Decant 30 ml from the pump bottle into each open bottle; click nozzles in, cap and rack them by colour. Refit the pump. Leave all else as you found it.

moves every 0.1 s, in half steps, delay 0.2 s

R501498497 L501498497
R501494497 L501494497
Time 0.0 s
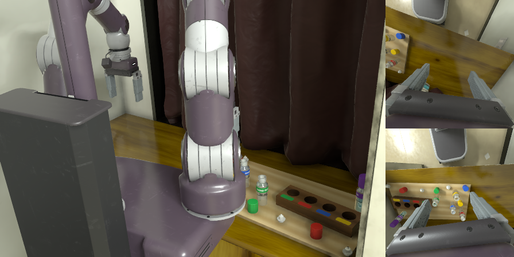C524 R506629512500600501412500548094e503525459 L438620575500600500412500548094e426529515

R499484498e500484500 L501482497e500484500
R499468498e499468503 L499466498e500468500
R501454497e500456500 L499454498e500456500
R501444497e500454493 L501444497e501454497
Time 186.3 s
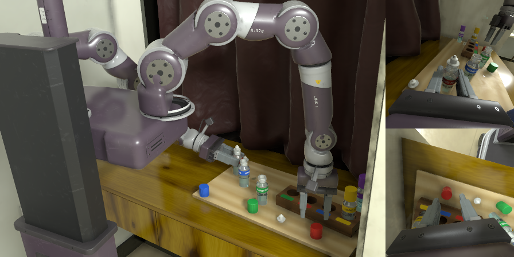C524 R568673480500600500403500523047e549549481 L528675562586526457455500411034e446603567

hold
hold
R502512496500500500496
R506528494500500500494
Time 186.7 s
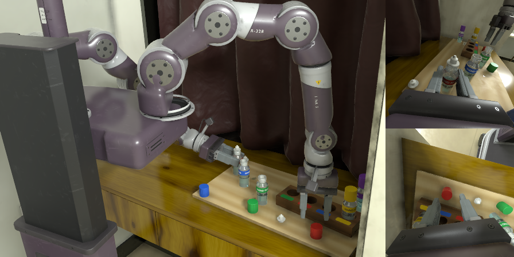C524 R568674480500600500403500523047e549549481 L528676561586526457455500411034e446603566

R507538496
R505540497
R501536497
R499528498
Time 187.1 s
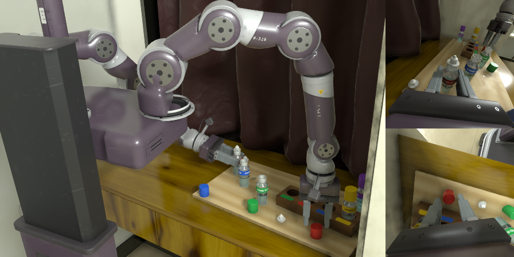C524 R570681479500600500403500523041e551556480 L528676561586526457455500411034e446603566

R497516499
R497504499500500500484
R497498499
hold
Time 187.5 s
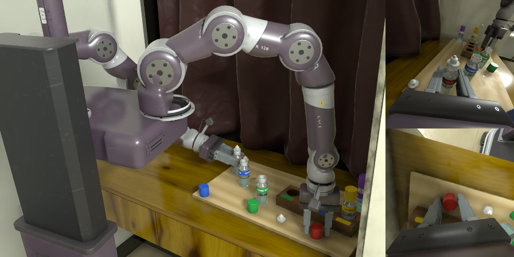C524 R570686479499600500403499523029e551561480 L528675561586526457455500411034e446603566

hold
R497494499499500498495
R498478501
R497458502500498500500
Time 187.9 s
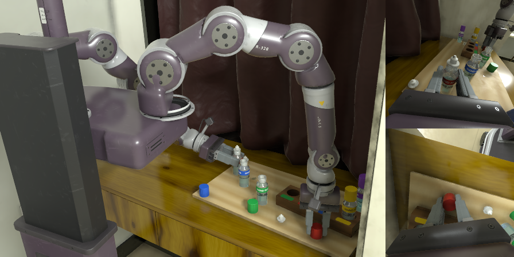C524 R570685479500600500403500523029e551560480 L528676561586526457455500411034e446603566

R494432509500492500500
R488408519500484500500
R480392533501472502500
R471392548501458502500
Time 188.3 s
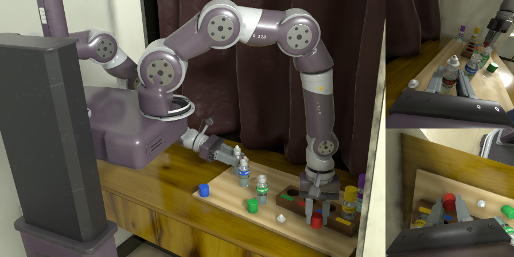C524 R569675481501600499402501519029e550553481 L528676561586526457455500411034e446603566

R457422573501436502500
R447458595501416502500
R440484609501404502500
R437494615501400502500
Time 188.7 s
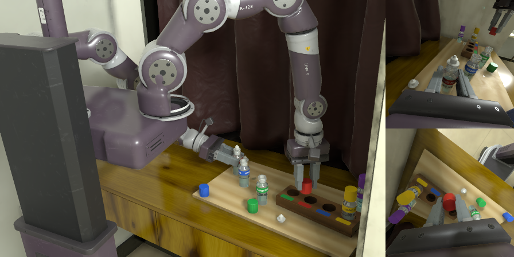C524 R562656493501600499402500482029e543533489 L528675561586526457455500411034e446603566

R435498616501398502500
R435498616503396501500
R435500616504398502500
R435500616501398502500
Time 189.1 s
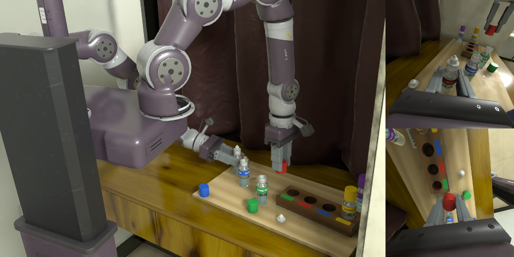C524 R550655517501600499438499422029e536530509 L528676562586526457455500411034e446603566

R436500618501398502500
R435500616503398501500
R439500607504406502500
R447500598501416502500
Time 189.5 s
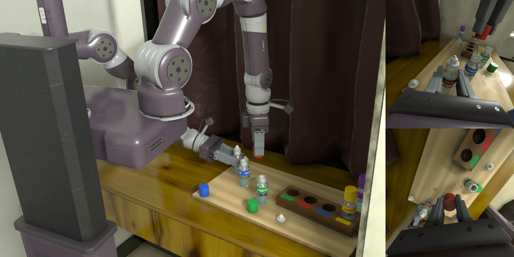C524 R536655545501600499516499401029e522531532 L528676562586526457455500411034e446602566

R455500581501428502500
R464504564503444501500
R475516541503464501500
R487526522501482502500
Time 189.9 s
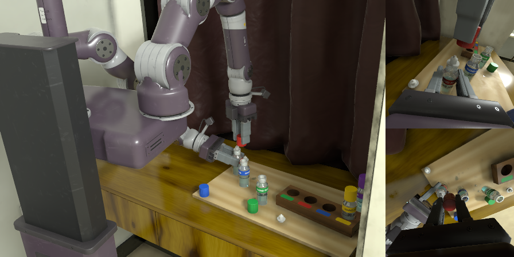C524 R526656562501600499563499422029e513533542 L528675562586526457455500411034e446602566

R494520506
hold
R497500499
R497498499
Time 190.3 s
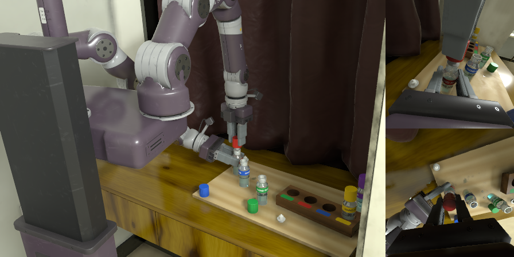C524 R525660565500600500569500428029e513537544 L528676562586526457455500411034e446602566

hold
R497502499
R497508499
R497510499
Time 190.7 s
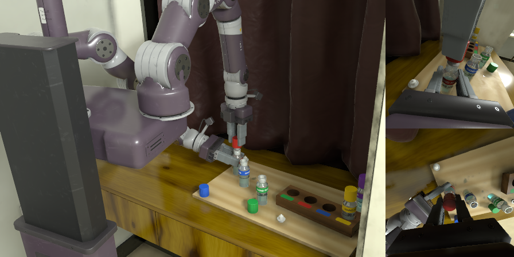C524 R525660565500600500569500428029e512537544 L528675562586526457455500411034e446602566

R499508498
R499506498
R497504499
R497502499
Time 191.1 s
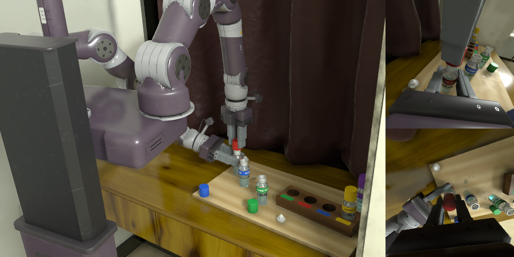C524 R525662565500600500569500428029e513539545 L528676562586526457455500411034e446602566

hold
hold
hold
hold
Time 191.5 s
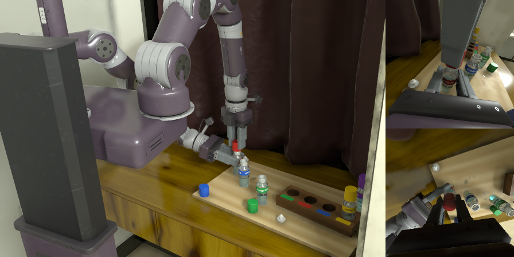C524 R525663565500600500569500428029e513540545 L528676562586526457455500411034e446602566

hold
hold
R497506499
R497512499
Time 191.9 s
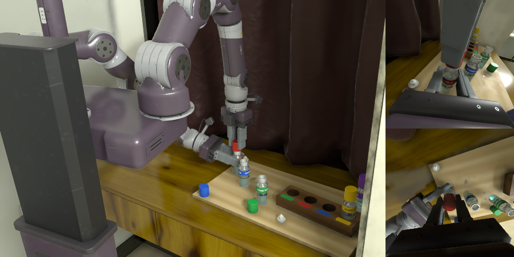C524 R525663565500600500569500428029e513540545 L528676562586526457455500411034e446602566

R497510499
hold
hold
hold
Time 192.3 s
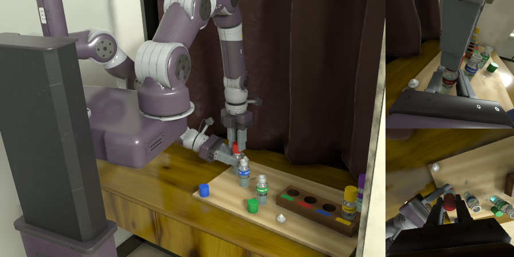C524 R525665565500600500569500428029e513541546 L528676562586526457455500411034e446602566

hold
hold
R497500499500526500500
R497500499500556500500
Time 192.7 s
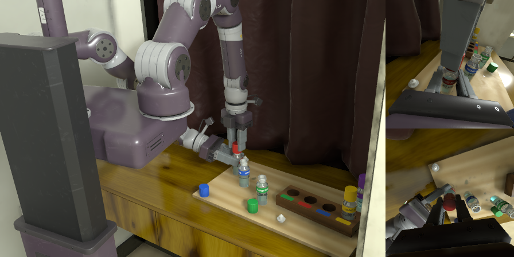C524 R525665565500600500569500428029e513541546 L528676562586526457455500411034e446603566

R499500498500584500500
R499500498499602498500
R497500499499610498500
R497500499501612497500
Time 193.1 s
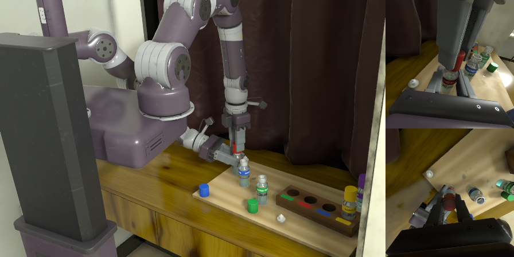C524 R525665565500600500521500402029e513541546 L528676562586526457455500411034e446602566

R497500499501612497500
R499500498499612498500
R499500498500610500500
R499500498500610500500
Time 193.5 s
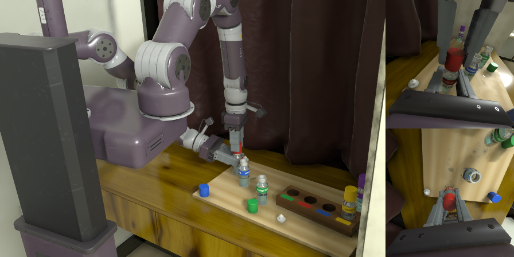C524 R525665565500600500443500418029e513542546 L528676562586526457455500411034e446603566

R499500498499610498500
R497500499499612498500
R497500499499612498500
R497500499499610498500
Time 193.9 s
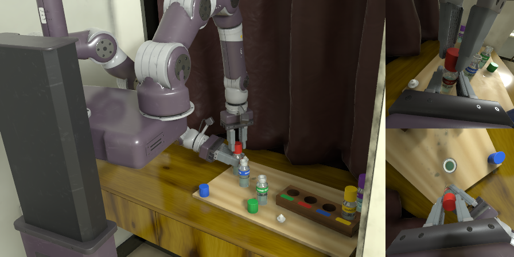C524 R525665565500600500401500484029e513542546 L528676561586526457455500411034e446603566

R499500498499610498500
R499500498499612498500
R499500498499612498500
R499500498499610498500
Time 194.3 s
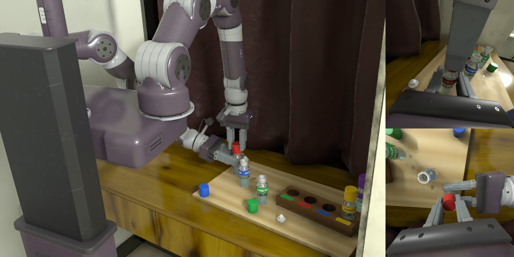C524 R525665565500600500420500560029e513542546 L528676561586526457455500411034e446603566

R497500499499610498500
R497500499499612498500
R497500499499612498500
R499500498500610500500
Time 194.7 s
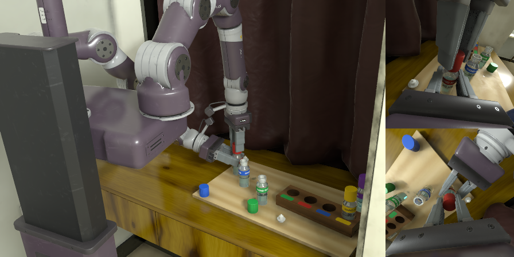C524 R525665565500600500489500599029e513542546 L528676562586526456455499411034e446603566

R499500498500610500500
R497500499499612498500
R497500499499612498500
R497500499500610500500
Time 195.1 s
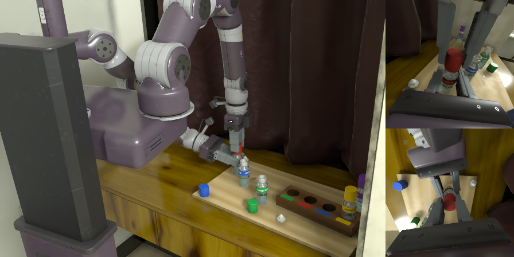C524 R525665565500600500556500583029e513542545 L528676562586526457455499411034e446603566

R497500499500610500500
R497500499500608500500
R497500499500594500500
R497500499500572500500
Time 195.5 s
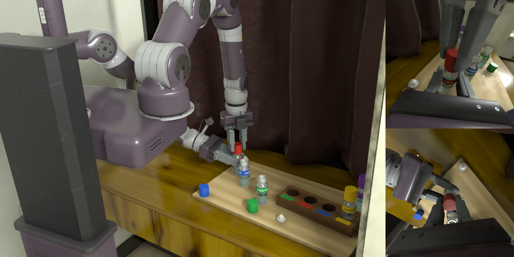C524 R525665565500600500598500517029e513542545 L528676562586526457455499411034e446602566

R497500499500540500500
R497500499500516500510
hold
hold
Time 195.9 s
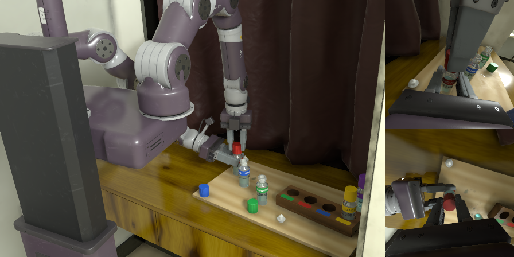C524 R525666565500600500596500474030e513542545 L528676561586526457455500411034e446602566

hold
R497496499500494500500
R497496499500472500500
R498498501500446500500
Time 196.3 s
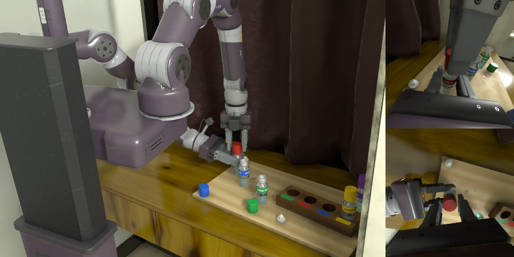C524 R525666565500600500596500474039e513542545 L528675562586526457455500411034e446602566

R500498500500420500500
R499498498500402500500
R497498499501394502500
R497498499501392502500
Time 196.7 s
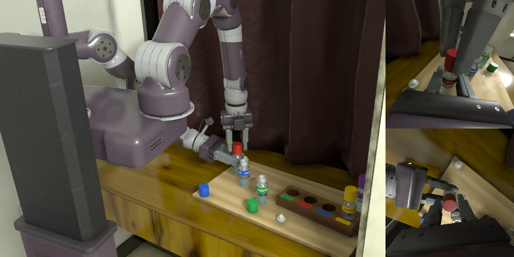C524 R525666565500600500598500518039e513542546 L528675562586526457455500411034e446602566

R497498499500392500500
R497498499500392500500
R497498499501392502500
R499498498501392502500
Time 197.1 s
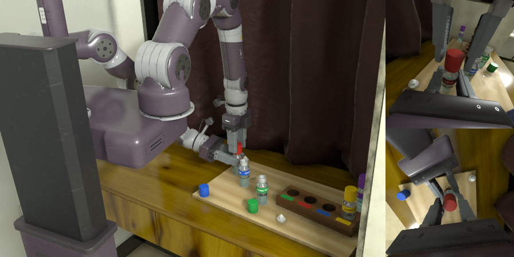C524 R525666565500600500557500582039e513542545 L528676561586526457455500411034e446602566

R499498498500392500500
R497496499500392500500
R497496499500392500500
R497498499500392500500
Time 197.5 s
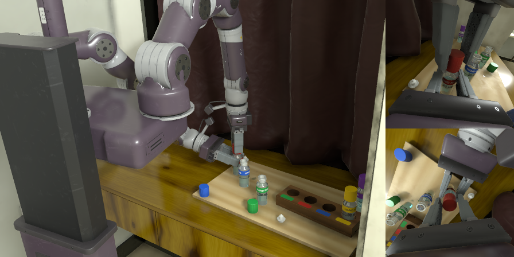C524 R525666565500600500482500598039e513542545 L528676562586526457455500411034e446602566

R497498499500392500500
R499498498501392502500
R499498498501392502500
R497498499500390500500
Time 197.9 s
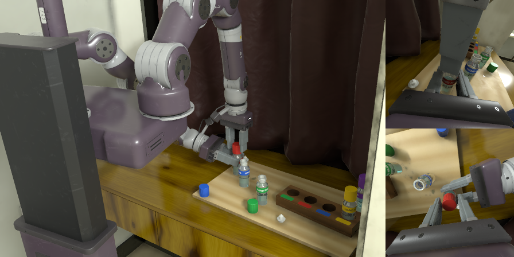C524 R525665565500600500412500548039e513542545 L528675562586526457455500411034e446602566

R497498499500390500500
R497498499500394500500
R499498498500410500500
R499498498500430500500
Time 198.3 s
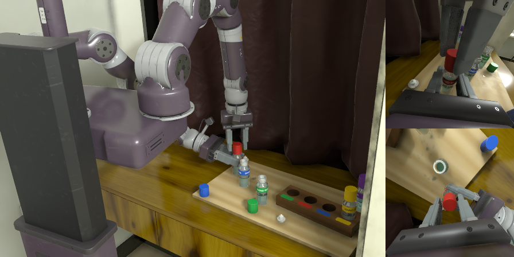C524 R525665565500600500402500481039e513542545 L528675562586526457455500411034e446602566

R496498498500460500500
R496498498
hold
hold
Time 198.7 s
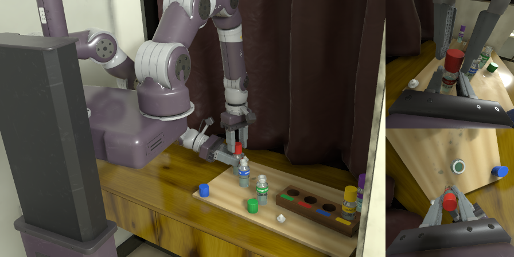C524 R525666565500600500419500442039e513542545 L528676562586526457455500411034e446602566

R497498499500500500485 L497498499500500500493
hold
hold
hold
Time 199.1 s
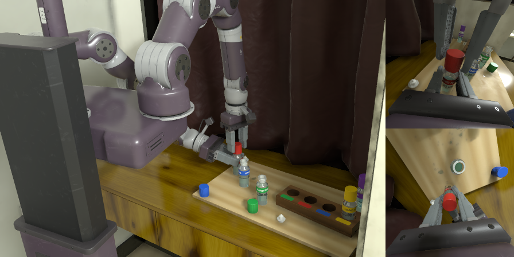C524 R525665565500600500419500442029e513542545 L528676562586526457455500411033e446602566

R499498498500514500500
R499498498500540500494
R499498498499568498500
R497498499499590498500e504498507 Le501502502
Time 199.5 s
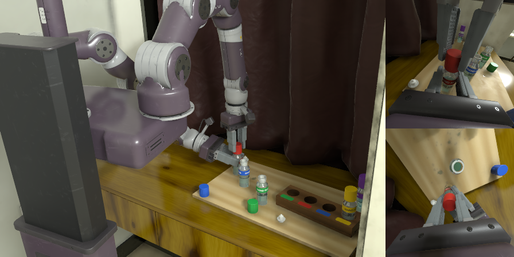C524 R525665565500600500415499448029e513542545 L528676562586526457455500411033e446602566

R497498499499604498500
R498498501499608498500
R499498498499608498500
R499498498501608497500
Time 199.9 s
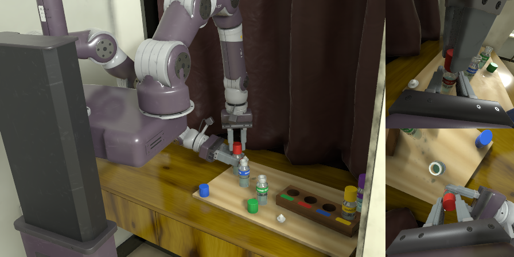C524 R525666565500600500402500522029e513542546 L528676562586526456455500411033e446603566

R499498498499608498500
R497498499499608498500
R497498499499608498500
R499498498499608498500
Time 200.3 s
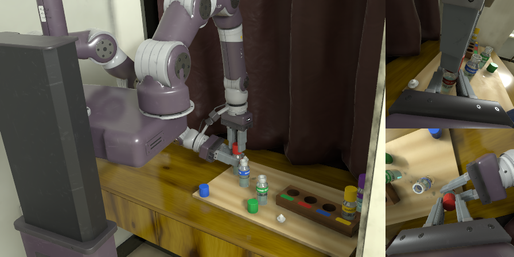C524 R525666565500600500446500584029e513542546 L528675562586526456455499411033e446603566

R499498498499608498500
R499498498499610498500
R497498499499610498500
R497498499500608500500
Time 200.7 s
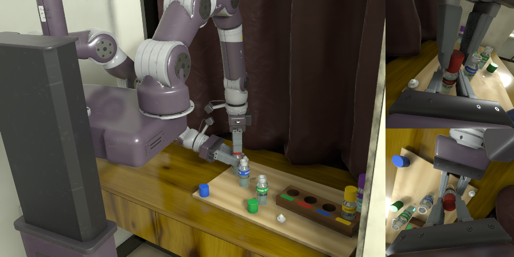C524 R525666565500600500512500599029e513542546 L528675561586526456455499411033e446602566

R497498499500608500500
R499498498497608499500 L499498498
R499498498497608499500
R497498499500610500500
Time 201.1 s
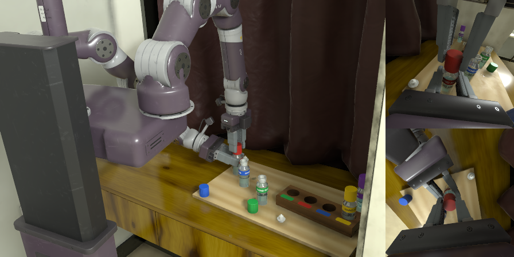C524 R525666565500600500585500553029e513542546 L528676562586526456455499411033e446602567

R497498499500600500500
R497498499500584500500
R498498501500562500500
hold
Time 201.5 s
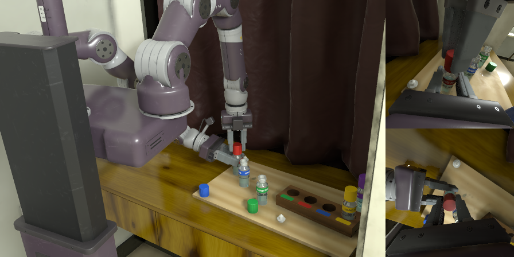C524 R525666565500600500600500494030e513542546 L528676561585526454453500412033e446602567

R498498497500512500500
hold
hold
L499498503499496498524
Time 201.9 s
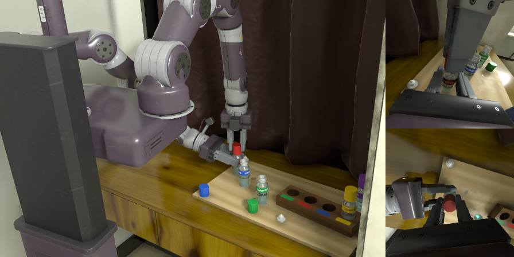C524 R525666565500600500597500475029e513542546 L528676561585526455453500412033e446603567

hold
L499498503500494500500
L497498499
R497488499
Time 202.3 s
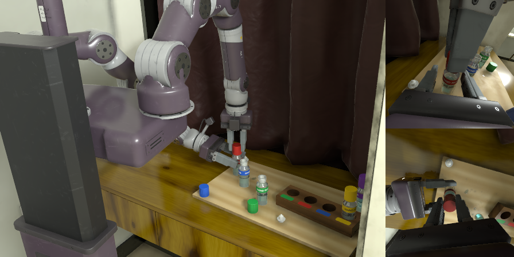C524 R525666565500600500596500473029e513542546 L528676562586526456454500411057e446603567

R497472499
R501450497 L491496501
R503428493499498498500 L479492508
R505422490 L464486515
